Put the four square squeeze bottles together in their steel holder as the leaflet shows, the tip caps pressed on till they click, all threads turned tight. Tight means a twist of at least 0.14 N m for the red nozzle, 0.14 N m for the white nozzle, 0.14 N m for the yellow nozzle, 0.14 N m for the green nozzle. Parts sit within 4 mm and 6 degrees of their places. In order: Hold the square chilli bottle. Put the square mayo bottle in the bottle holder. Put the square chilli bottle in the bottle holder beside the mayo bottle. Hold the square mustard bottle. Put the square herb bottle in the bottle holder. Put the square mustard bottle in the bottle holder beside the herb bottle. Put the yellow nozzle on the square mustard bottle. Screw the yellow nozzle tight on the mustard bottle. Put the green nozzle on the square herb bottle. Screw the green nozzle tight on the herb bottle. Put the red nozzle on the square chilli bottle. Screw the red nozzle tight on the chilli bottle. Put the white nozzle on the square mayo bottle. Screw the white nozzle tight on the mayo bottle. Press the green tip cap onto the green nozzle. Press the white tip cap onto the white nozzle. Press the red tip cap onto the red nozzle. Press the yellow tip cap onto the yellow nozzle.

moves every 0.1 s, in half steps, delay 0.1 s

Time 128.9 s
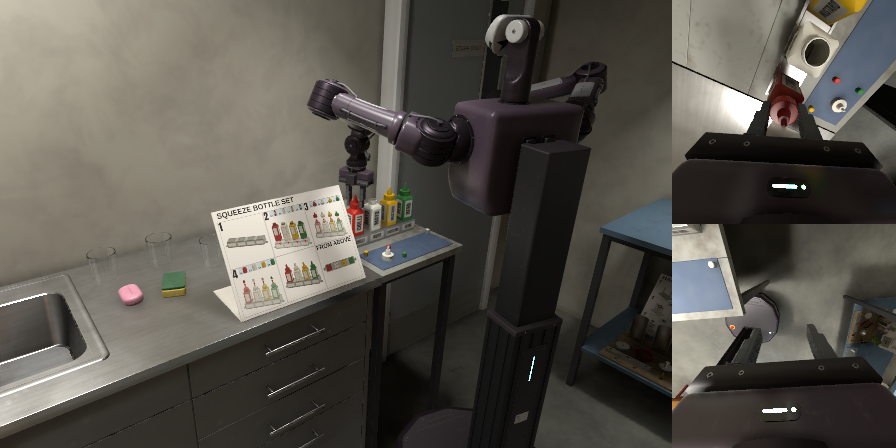C523 R639637670500600500579500561064e706542651 L520650643500600500580500440038e497550578

L500502496500564500500
hold
L499502497500504500500
hold
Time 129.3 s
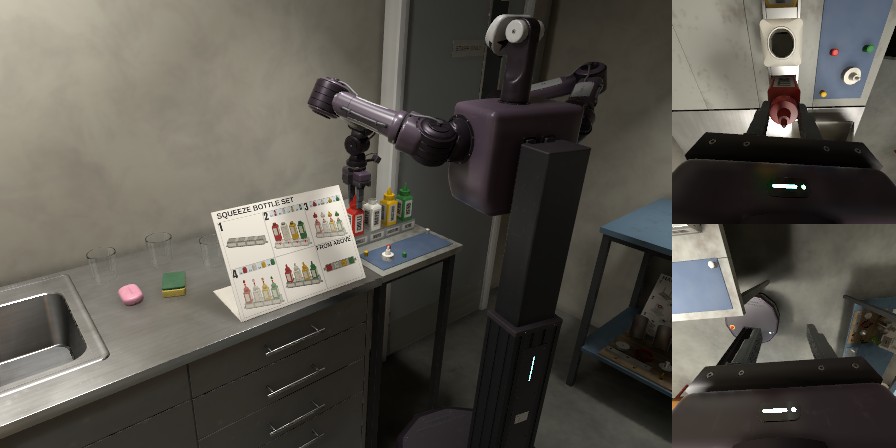C523 R639637670500600500579500561064e705542651 L520650643500600500551500414038e497549579

L499502497500500500510
L500502496500500500509
hold
hold
hold
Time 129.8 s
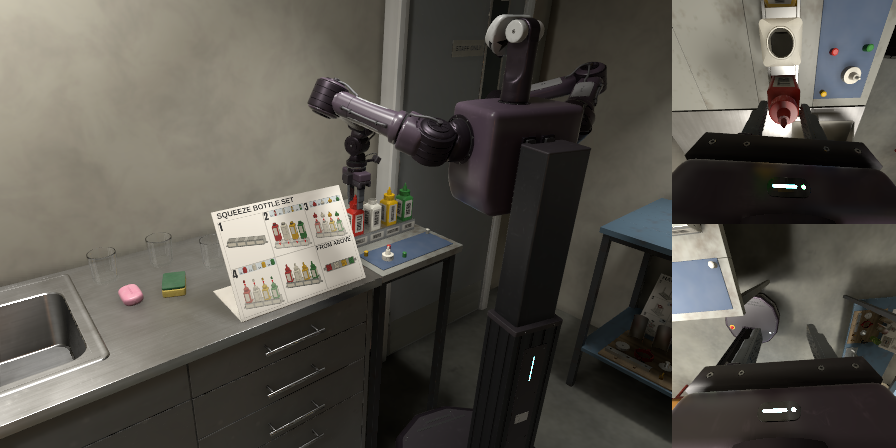C523 R639637670500600500579500561064e705542651 L520650642500600500551500414047e497549579

hold
L501498498500492500500
L501498498500454500500
L501498498500412500500
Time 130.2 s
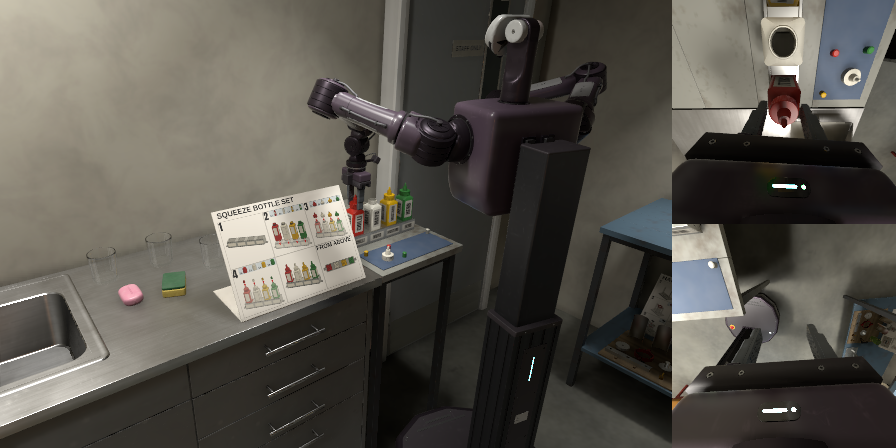C523 R639637670500600500579500561064e705542651 L520650642500600500557500418047e497549579

L501498498502394501500
L499498497499392502500
L500498496500390500500
L501500498500390500500e500510504
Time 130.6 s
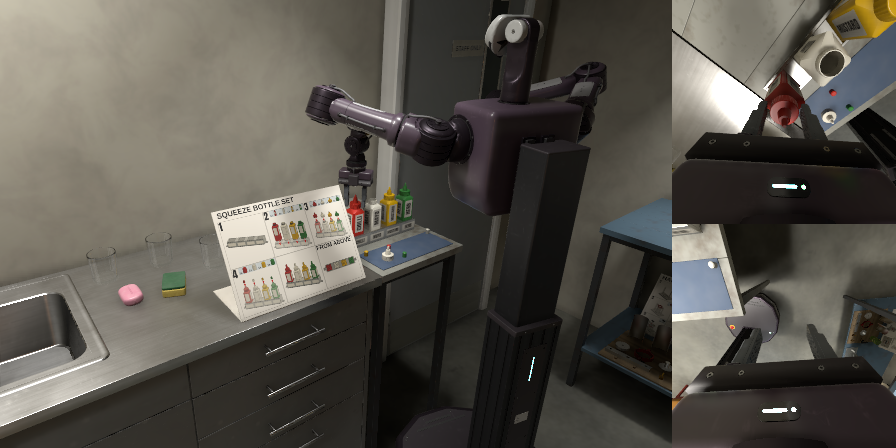C523 R639637670500600500579500561064e706542651 L520650642500600500599500483047e496553578

L501500498500392500500
L503498499499392502500
L502498497499390502500
L499498497500390500500e501502503
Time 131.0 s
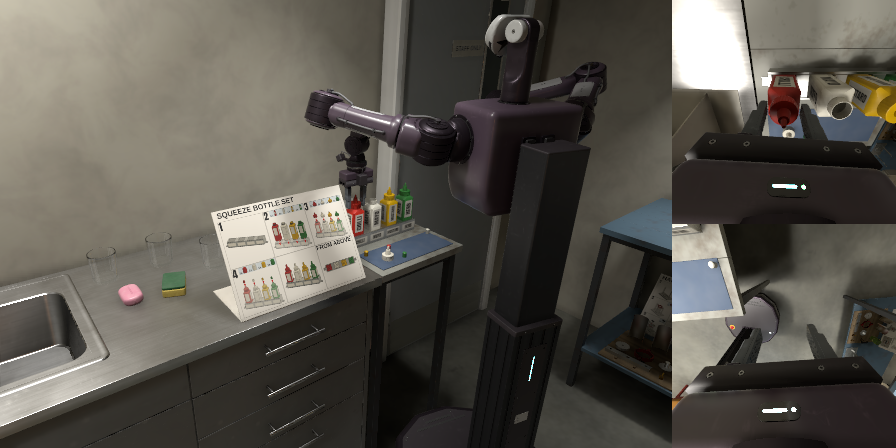C523 R639637670500600500579500561064e706542651 L520650642500600499572500570047e495557577

L499500497502390501500e502496504
L501498498502390501500
L502498497500390500500e505496508
L502500497500392500500
